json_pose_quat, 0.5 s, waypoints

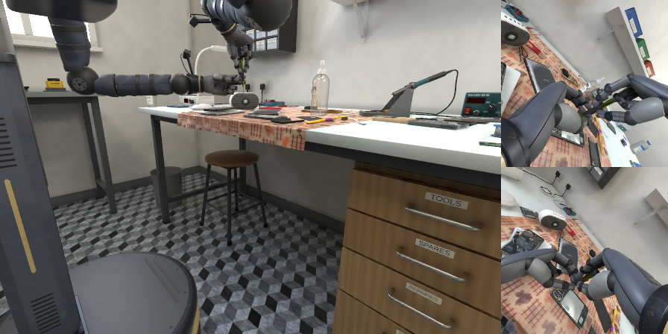R 535 6 926, 25 1 -97, 91 34 24, 5, tips 15 35 124, 24 54 125, 6 56 125, -10 40 58, -21 40 53. L 537 15 893, 29 -96 0, -96 -29 0, 8, tips 16 -36 123, 24 -59 125, 6 -58 125, -10 -43 56, -22 -42 51. Base. Camera -69 -724 856, 63 72 -29, 75 -66 0
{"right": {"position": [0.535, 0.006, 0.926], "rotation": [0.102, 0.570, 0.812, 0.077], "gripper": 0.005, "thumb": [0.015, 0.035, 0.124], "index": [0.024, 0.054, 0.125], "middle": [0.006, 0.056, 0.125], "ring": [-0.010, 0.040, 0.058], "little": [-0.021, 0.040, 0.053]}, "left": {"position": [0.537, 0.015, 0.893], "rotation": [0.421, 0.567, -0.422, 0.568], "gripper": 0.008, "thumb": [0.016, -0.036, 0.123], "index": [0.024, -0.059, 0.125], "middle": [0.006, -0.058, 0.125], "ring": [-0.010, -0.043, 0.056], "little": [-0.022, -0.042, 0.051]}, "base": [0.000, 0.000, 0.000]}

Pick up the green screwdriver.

{"right": {"position": [0.535, 0.006, 0.927], "gripper": 0.000, "thumb": [0.016, 0.042, 0.122], "index": [0.023, 0.050, 0.124], "middle": [0.006, 0.051, 0.123], "ring": [-0.011, 0.042, 0.057], "little": [-0.021, 0.041, 0.052]}, "left": {"gripper": 0.032, "thumb": [0.016, -0.023, 0.124], "index": [0.024, -0.071, 0.125], "middle": [0.006, -0.072, 0.125], "ring": [-0.010, -0.041, 0.060], "little": [-0.022, -0.040, 0.054]}}
